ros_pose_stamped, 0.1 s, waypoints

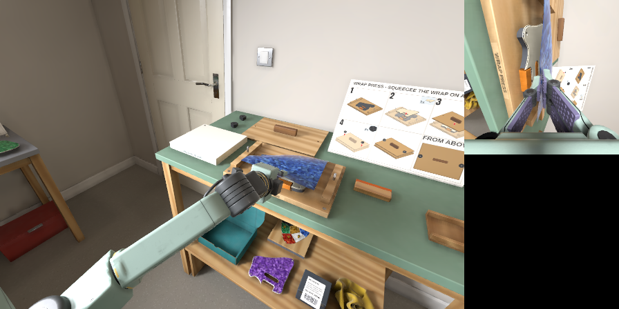R 731 225 74, 93 1 -37, 37 0 93, 1. Base. Head 34 31. Camera 230 50 455, 71 48 -52, 56 -83 0
pose: {position: {x: 0.7315, y: 0.2251, z: 0.0743}, orientation: {x: 0.585, y: 0.586, z: 0.399, w: 0.394}}
gripper: {position: 0.0014}
base: {forward: 0.0000, left: 0.0000, turn_left: 0.000}
head: {pan: 0.595, tilt: 0.547}

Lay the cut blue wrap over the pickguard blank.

pose: {position: {x: 0.7294, y: 0.2258, z: 0.0565}, orientation: {x: 0.588, y: 0.586, z: 0.394, w: 0.395}}
gripper: {position: 0.0000}
base: {forward: -0.0001, left: 0.0001, turn_left: 0.000}
head: {pan: 0.583, tilt: 0.550}
